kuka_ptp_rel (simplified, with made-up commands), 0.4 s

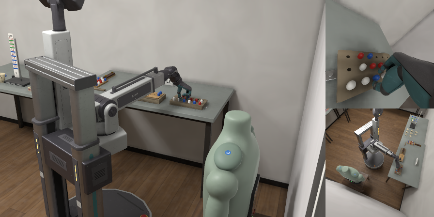R joints -2 97 79 -17 -64 29, 711 -16 832, 0 0 -100, 91 -42 0, 11, tips 15 26 122, 15 68 123, 7 36 87, -8 31 78, -18 32 70. Torso joints 465. Base. Camera -931 -1347 1673, 67 62 -40, 69 -73 2

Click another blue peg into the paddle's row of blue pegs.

PTP_REL {A1 0.01, A2 -0.59, A3 -0.6, A4 -0.09, A5 0.57, A6 0.19}
GRIP(9.2)
SET_thumb({thumb_x -0.1, thumb_y 2.0, thumb_z 0.0})
SET_index({index_x -0.7, index_y -2.7, index_z -0.1})
SET_little({little_x -0.2, little_y -0.3, little_z 1.0})
